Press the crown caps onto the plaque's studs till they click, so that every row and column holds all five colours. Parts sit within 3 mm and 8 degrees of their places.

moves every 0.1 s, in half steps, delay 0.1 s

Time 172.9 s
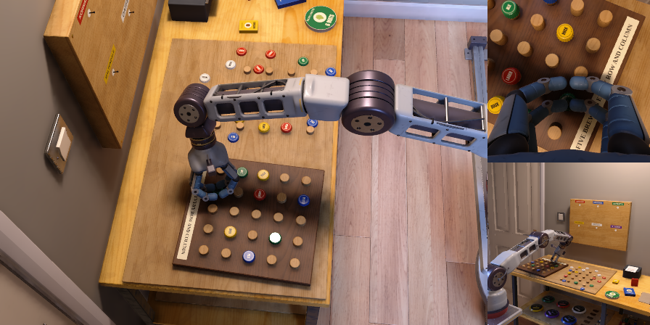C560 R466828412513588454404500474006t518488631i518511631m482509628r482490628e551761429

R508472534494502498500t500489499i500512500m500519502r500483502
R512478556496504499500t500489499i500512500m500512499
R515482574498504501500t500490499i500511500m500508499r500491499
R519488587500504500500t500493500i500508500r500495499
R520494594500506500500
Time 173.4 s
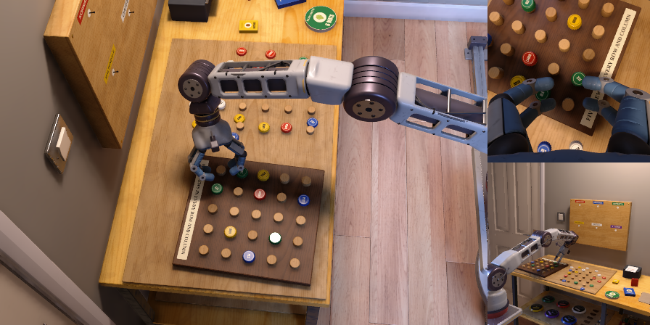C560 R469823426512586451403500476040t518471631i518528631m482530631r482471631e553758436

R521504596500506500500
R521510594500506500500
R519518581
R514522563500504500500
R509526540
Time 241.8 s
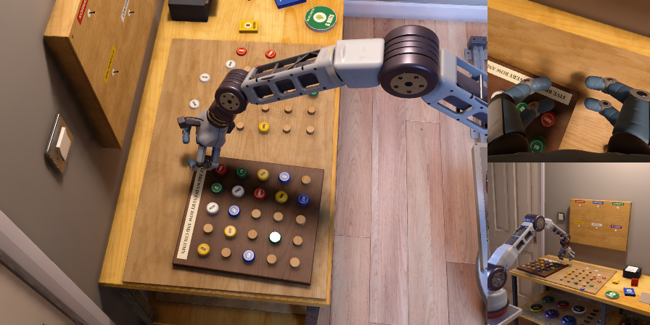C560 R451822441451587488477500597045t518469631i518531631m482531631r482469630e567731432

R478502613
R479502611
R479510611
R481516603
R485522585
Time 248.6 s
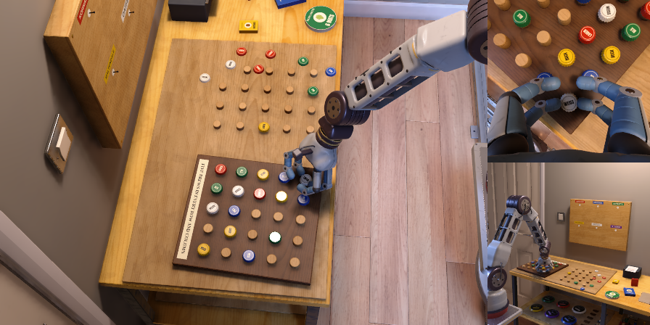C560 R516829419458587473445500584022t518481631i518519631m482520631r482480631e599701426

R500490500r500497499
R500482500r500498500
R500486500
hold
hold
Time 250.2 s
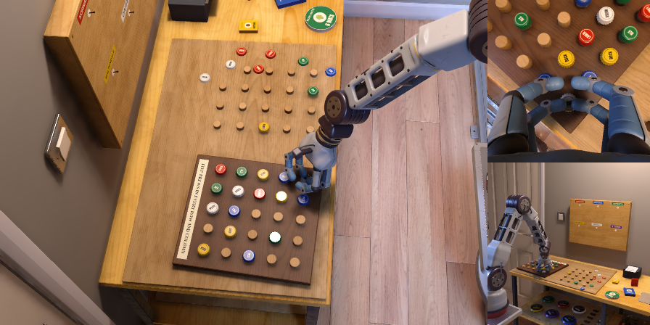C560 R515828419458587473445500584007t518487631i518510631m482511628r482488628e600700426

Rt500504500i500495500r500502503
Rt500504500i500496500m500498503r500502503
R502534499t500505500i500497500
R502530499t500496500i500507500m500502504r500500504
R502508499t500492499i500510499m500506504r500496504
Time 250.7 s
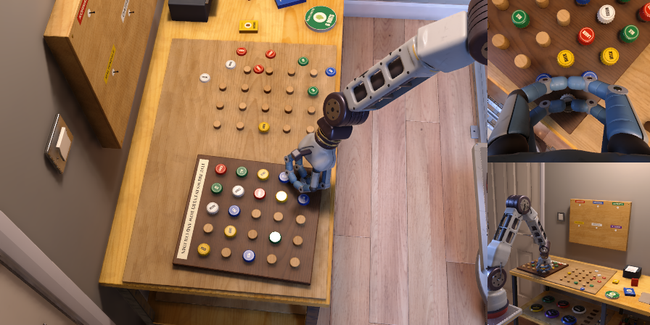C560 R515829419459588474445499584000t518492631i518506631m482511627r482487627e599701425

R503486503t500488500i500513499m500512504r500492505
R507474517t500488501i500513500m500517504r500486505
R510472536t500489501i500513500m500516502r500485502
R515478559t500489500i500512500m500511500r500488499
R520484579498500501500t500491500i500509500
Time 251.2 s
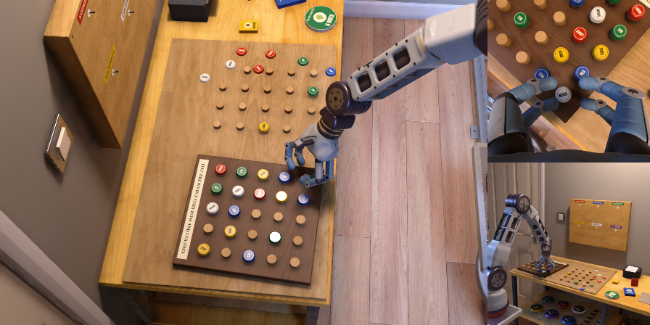C560 R517824424459587473445500584032t518476632i518523631m482527632r482474632e603699427

R522488592
R524494599i500503500
R527496602t500500499
R527500604
R527500604
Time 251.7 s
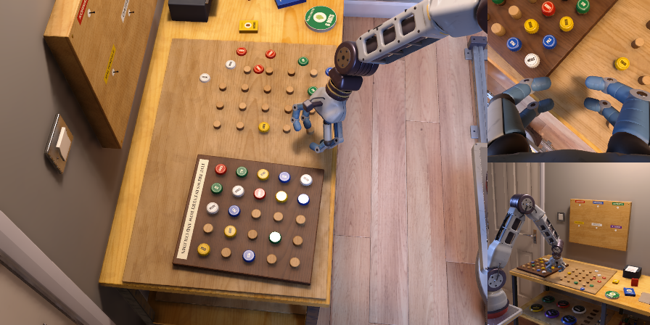C560 R524822449458586472445501584046t518469631i518531631m482531631r482469631e607698437

R527502602
R527500602
R525502602
R525502602
R525502602
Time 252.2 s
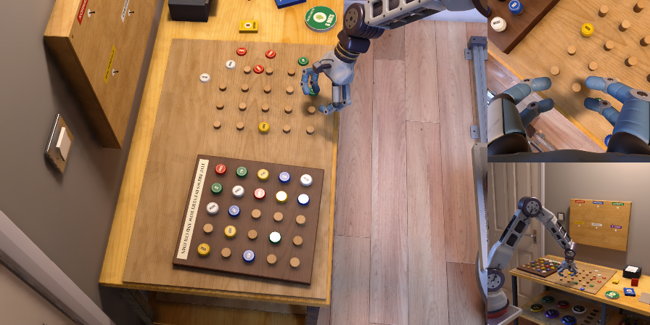C560 R530822476458586472445501584046t518469631i518531631m482531631r482469631e609701450

R527506604
R525512602
R522520586
R518524566
R511524541
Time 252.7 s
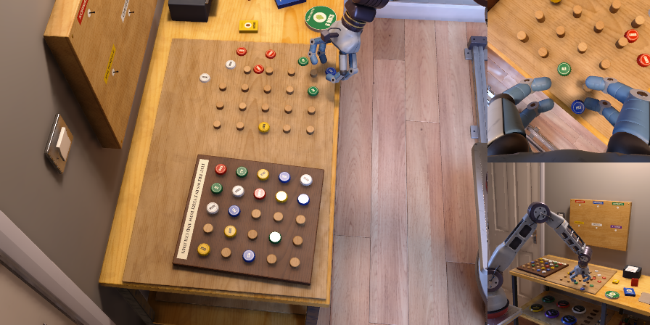C560 R537825501458587472445501584046t518469631i518531631m482531631r482469631e609708464

R506524523
R502522507
R501516502
R500508500
hold
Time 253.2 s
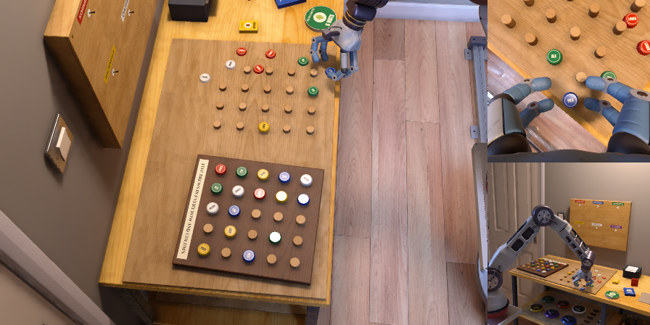C560 R538830506458587472445500584046t518469631i518531631m482531631r482469631e608712470

hold
R498516501i500498500m500498500r500502500
R497528503t500504500i500495500m500494500r500505500
R498530501t500507500i500491500m500491500r500509500
R500518500t500510500i500489500m500489500r500511500
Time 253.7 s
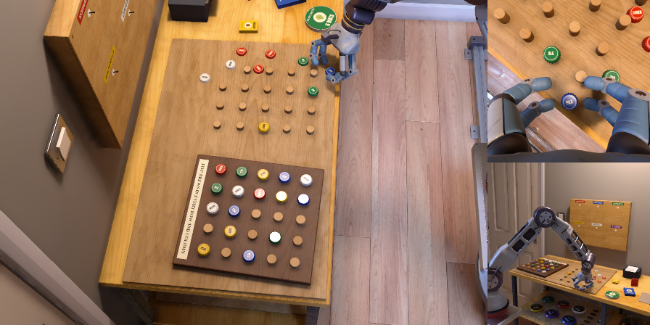C560 R538834506458587472445500584041t518471631i518528631m482528631r482472631e607713471

R500510500t500511500i500488500m500489500r500512500
Ri500495500m500494500r500505500
Rt500506500i500495500m500498500r500502500
Rt500494499i500498499m500496498r500505498
R501498498t500497498i500493496m500490495r500510495
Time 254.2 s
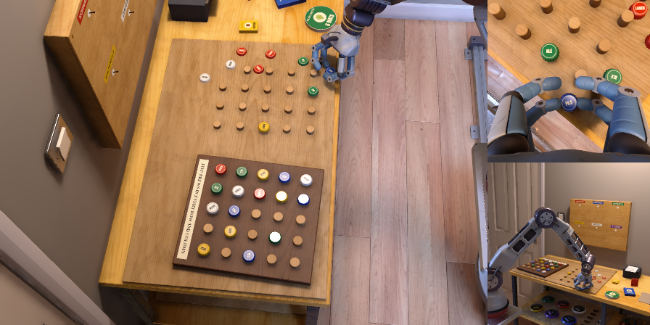C560 R538836506458587473445500584017t518484631i518517631m482520631r482480631e606714472

R501494498t500501496i500488493m500485492r500516492
R500482500t500505496i500489493m500484491r500517491
R498470499i500493496
R492460491i500498499
R487460481i500500501
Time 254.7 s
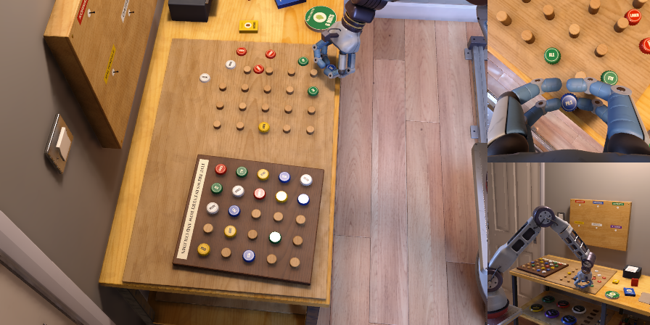C560 R538831506458587473445500584005t518484626i518505623m482520631r482480631e607713471

R490474484t500500501
hold
hold
hold
hold
R488490484
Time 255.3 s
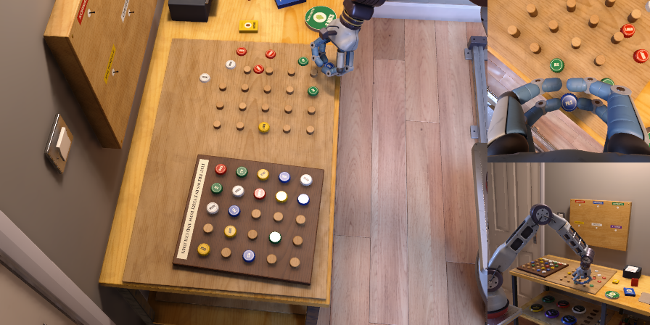C560 R536827503458587472445500584005t518484627i518505624m482520631r482480631e608710467

R474482467
R462480445
R452486431
R442488417
R437492412
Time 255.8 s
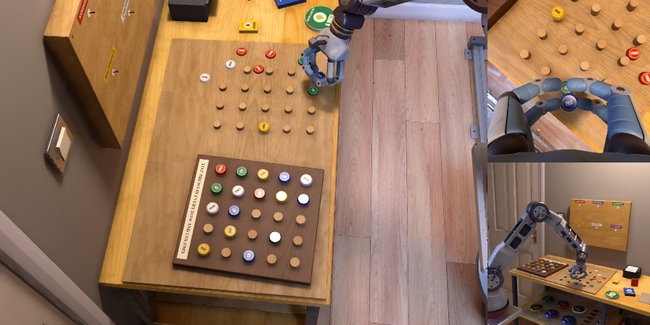C560 R527823491458587473445500584005t518484627i518505624m482520631r482480631e606707461

R438496408
R438498408
R436500409
R436498409
R436500409
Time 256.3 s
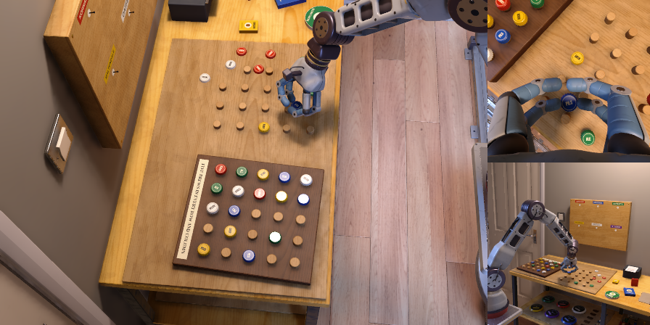C560 R511822467459587472445500584005t518484627i518505624m482520631r482480631e599706449

R436500409
R436500409
R436498409
R438500410
R436500409
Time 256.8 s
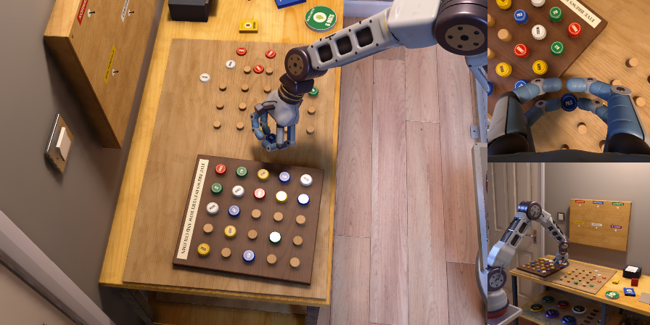C560 R494822443459587472445501584005t518484627i518505624m482520631r482480631e590708438

R436500409
R436500409
R438498410
R436500407
R436500409
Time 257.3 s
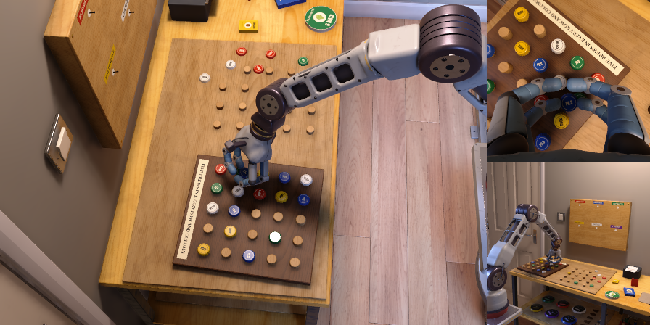C560 R477822419459587472445501584005t518484627i518505624m482520631r482480631e581714427

R436500409
R438500410
R438500410501500502500
R446500423
R459500442
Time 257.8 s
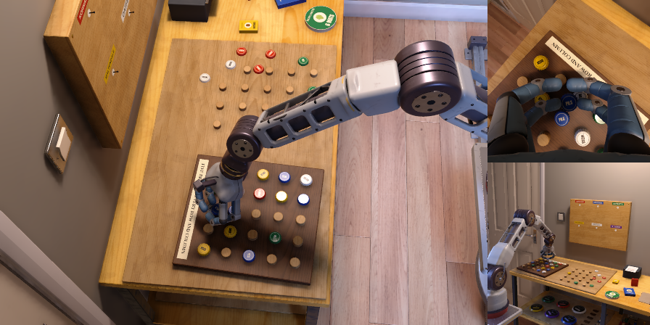C560 R461822395458587473445500584005t518484627i518505624m482520631r482480631e571723416

R475504465
R485510481
R494514492
R499514498
hold
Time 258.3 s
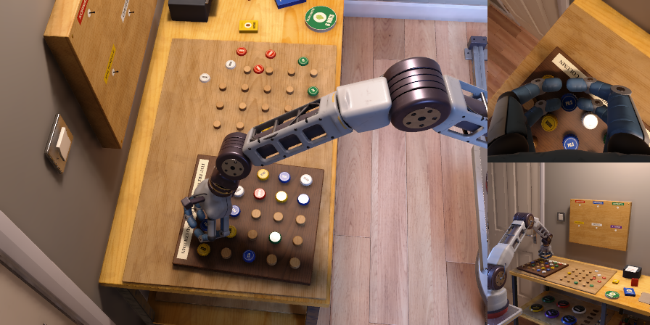C560 R456824388458587473445500584005t518484627i518505624m482520631r482480631e567729411

hold
R500500500
hold
R500502500r500516491
R502512501i500503501m500487493r500513493
R504522499t500499502i500509504m500493497r500507497
R502522499t500498503i500512506m500498499r500502499
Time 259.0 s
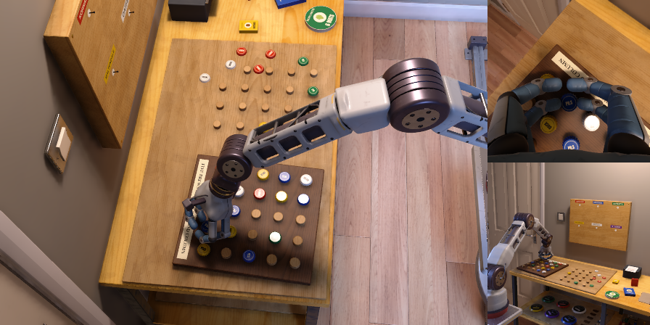C560 R456826388458587473445500584006t518484627i518506625m482520631r482480631e566729411

R500516500t500498503i500511505
R500510500
Ri500503501
Rr500503499
Rm500497499
Rt500498500i500502500m500499500r500501499
R500492500t500495500i500505500m500502500r500498499
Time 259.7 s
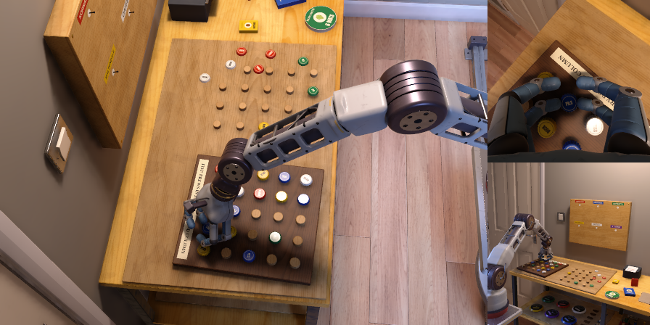C560 R456829388458586473445500584021t518481630i518519631m482520631r482480631e565730411

R500484500r500497499
R500484500m500503500r500497500
hold
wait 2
R500498500t500505500i500496500m500496500r500503500
Rt500507500i500495500m500495500r500505500
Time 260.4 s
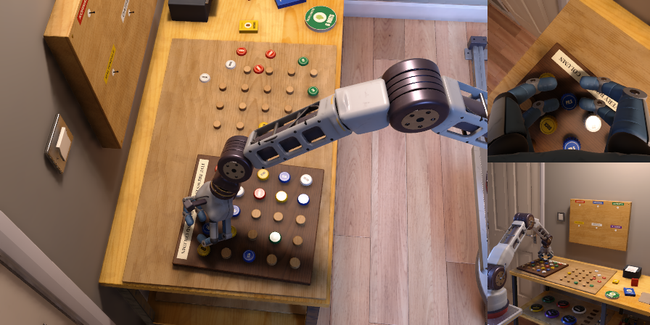C560 R456827388458587473445500584030t518477630i518523631m482523631r482477630e566729411

R500498500i500495500m500495500
Ri500495500m500495500r500505500
Ri500495500m500495500r500505500
R500502500t500501500i500495500m500495500r500505500
R500508500t500502500i500495500m500495500r500505500
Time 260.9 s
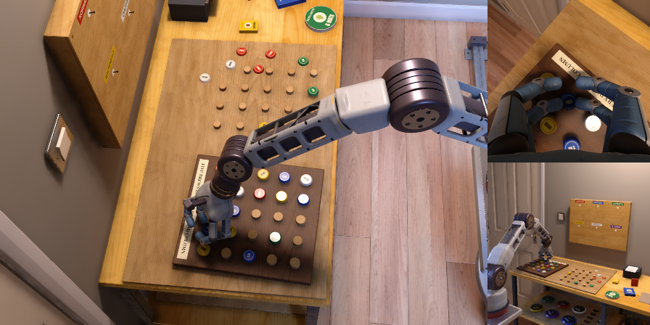C560 R456826388458586473445500584017t518484630i518516631m482516631r482483630e566729411

R500518500t500503500i500495500m500495500r500505500
R500536500t500504500i500495500m500495500r500505500
R502556501t500504500i500495500m500495500
R504556499t500504500i500495500r500503502
R504554499t500504500i500495500r500502503
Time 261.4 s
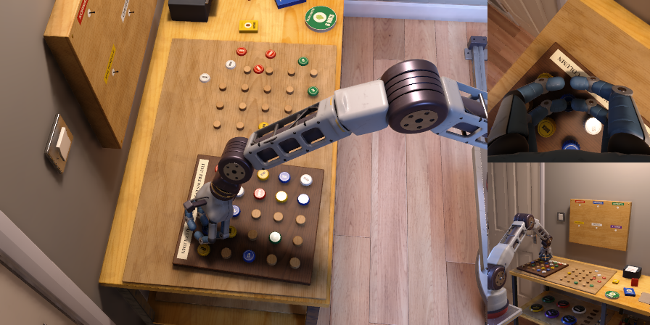C560 R456828388457586473446499584005t518488631i518509631m482511628r482489628e565730411

R505554497t500504500i500496500m500498503
Rt500504500r500502503
R505548497t500496500i500507500m500502504r500499504
R505520497t500492500i500510499m500506504r500495504
R506492502t500489500i500513499m500511504r500490505
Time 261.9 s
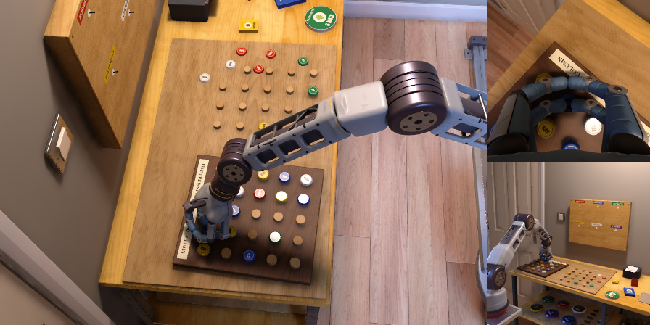C560 R455828388458587474446499584000t518492631i518507631m482510627r482488627e565731411

R503478518496502501500t500488501i500513500m500517504r500484505
R498472541497506503500t500489500i500512500m500519502r500482503
R494478567499510502500t500489500i500512500m500512500r500488500
R495484586499512502500t500491499i500510500r500493499
R493490600500512500500
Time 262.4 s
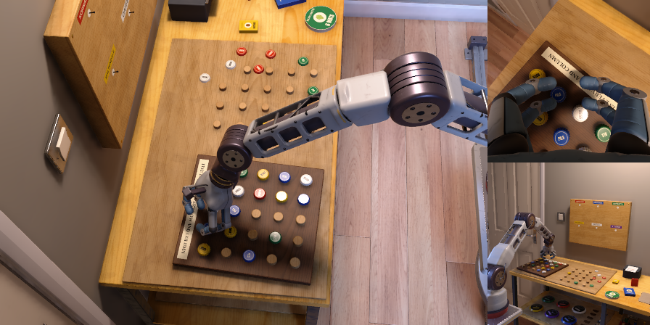C560 R455824399457587475450500587037t518473631i518526631m482530631r482470632e567728417

R492492608500512500500r500500499
R493498613500512500500i500501500
R492500615500512500500
R493502613500512500500
R493502613500514500500
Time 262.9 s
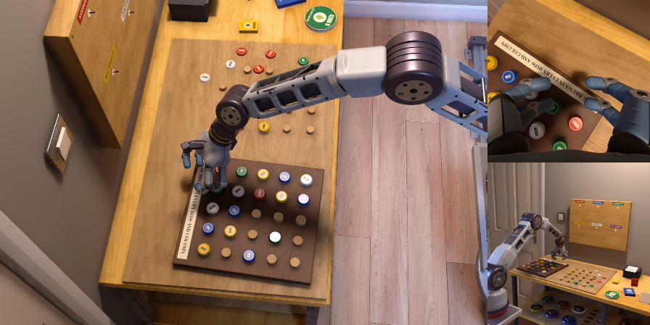C560 R454822424455587479458501591046t518469631i518531631m482531631r482469631e567729427

R493500613500514500500
R493500613500514500500
R493500613502512501500
R493500613502512501500
R493502613500512500500
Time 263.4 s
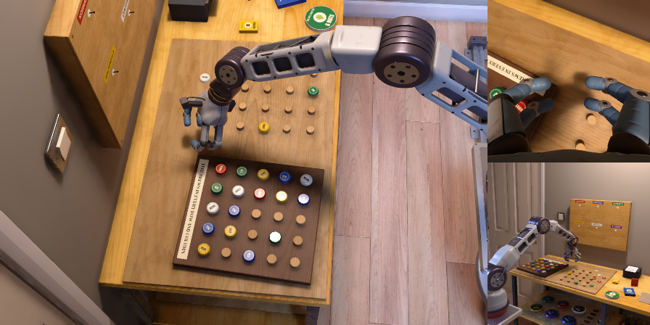C560 R452822454452586484469501595046t518469631i518531631m482531631r482469631e566734441

R493502613500514500500
R493502613500514500500
R491502612502512501500
R490506614502512501500
R492512610500514500500
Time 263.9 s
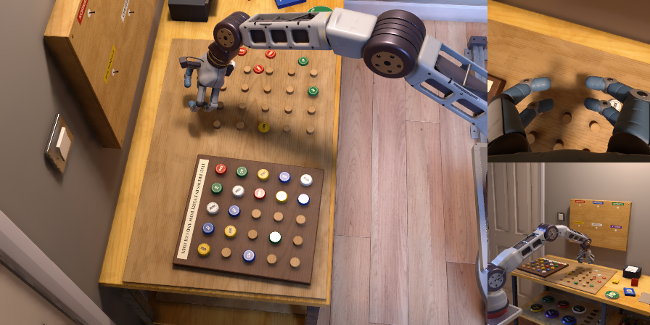C560 R450823484451587490480500598046t518469631i518531631m482531631r482469631e564745454

R494520594500512500500
R497524572500510500500
R497524545
R498524527
R497522510502502501500
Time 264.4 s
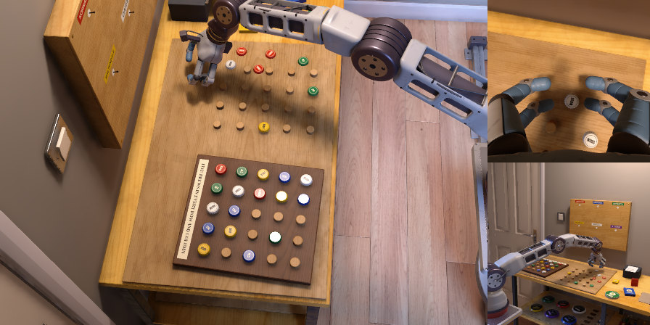C560 R449827506451587494489501599046t518469631i518531631m482531631r482469631e562763465

R499516502
R501508498
hold
hold
hold
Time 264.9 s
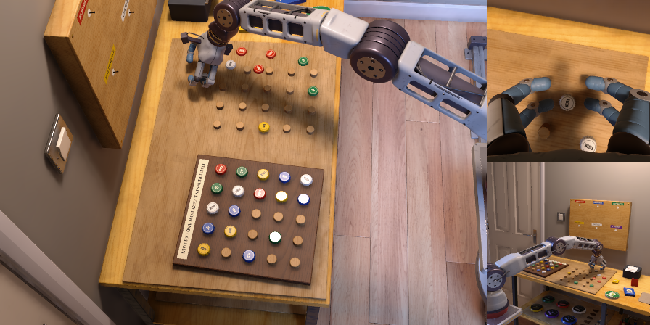C560 R448831507450587495490500600046t518469631i518531631m482531631r482469631e562765466

R503516497t500502500i500497500m500496500r500504500
R506528494t500506500i500493500m500493500r500507500
R506528494t500509500i500490500m500490500r500510500
R502518499t500511500i500488500m500488500r500511500
R500510500t500510500i500490500m500493500r500507500
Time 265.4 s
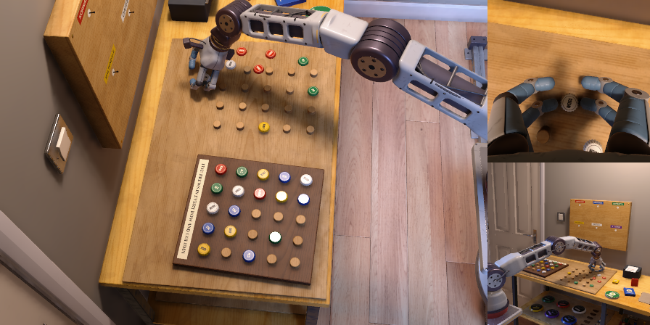C560 R449835507450587495490500600032t518475631i518524631m482524631r482477631e562764465

Rt500507500i500495500m500495500r500505500
Rt500495499i500499499m500498499r500502499
R501506498t500495498i500496497m500493497r500507497
R501502498t500499497i500491495m500487494r500512494
R500496500t500506497i500487493m500483492r500516492
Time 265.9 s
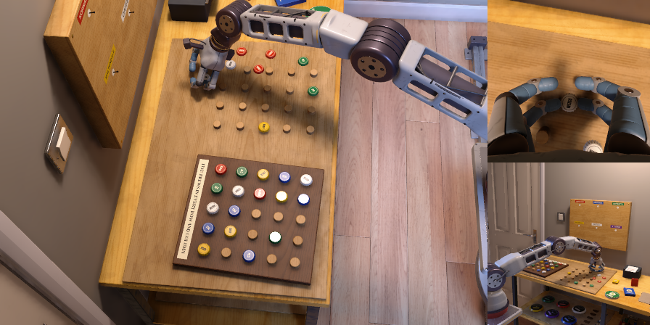C560 R449835507451587495490500600019t518479629i518514628m482521631r482480631e562764465

R500484500i500490495
R501470498i500495497m500483491
R503460489499498502500i500499500
R504460478
R505474483500498500500
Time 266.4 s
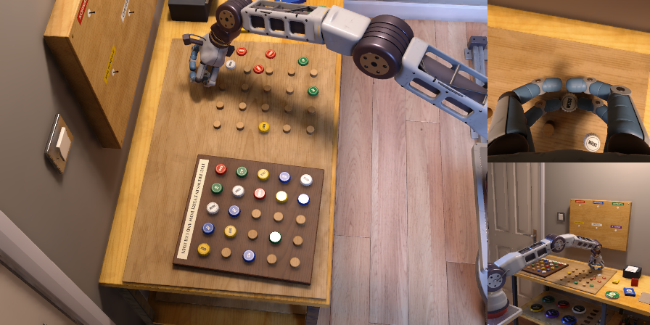C560 R450829505450586495490500599004t518484627i518505624m482521631r482480631e563760465

R502490492
hold
hold
hold
R505492483500496500500
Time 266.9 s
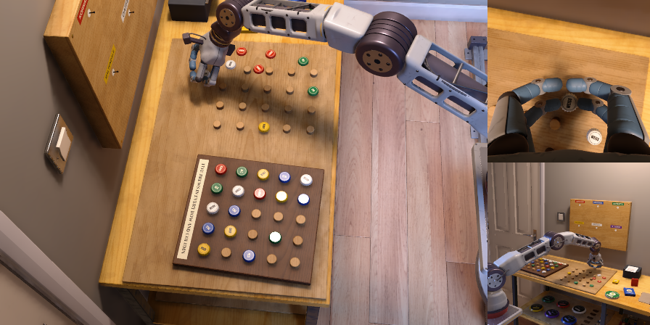C560 R450827503450587494489500599004t518485627i518505624m482521631r482480631e564756463

R510482461500494500500
R515478436500492500500
R522484421500490500500
R526488408500488500500
R528492402500488500500
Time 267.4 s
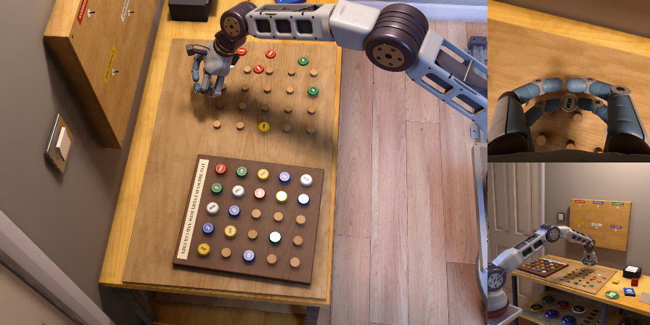C560 R454823489450586491482500598004t518485627i518505624m482521631r482480631e566744458

R528496396498488499500
R528496396498490499500
R528500396501490498500
R530500396501488498500
R529500398500488500500
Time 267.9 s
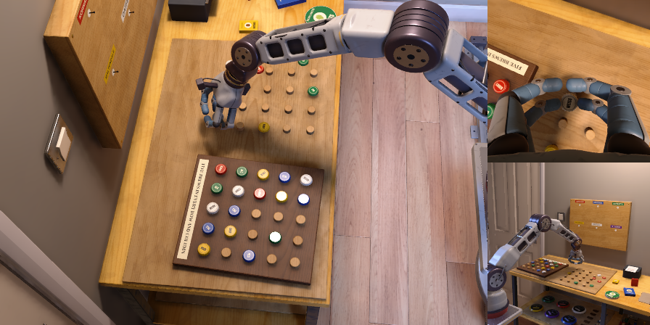C560 R461822462452587487473500596004t518485627i518505624m482521631r482480631e572728445

R529500398498488499500
R527500397498488499500
R527498397500488500500
R528498396500488500500
R528500396500488500500
